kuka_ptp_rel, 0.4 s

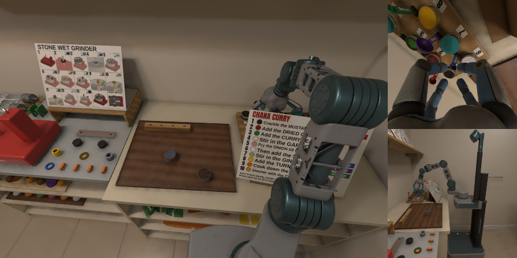R joints 30 -24 15 101 -7 47 -97, 654 -106 1009, 29 5 -95, -10 99 2, 37, tips 0 -28 158, 28 0 158, 0 28 158, -28 0 157. Torso joints 596. Base. Head 5 48. Camera 18 170 1567, 67 6 -74, 9 -100 0

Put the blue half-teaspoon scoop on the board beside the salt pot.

PTP_REL {A1 -0.44, A2 0.53, A3 -1.45, A4 -3.12, A5 -1.03, A6 4.74, A7 0.40}
GRIP(37.0)
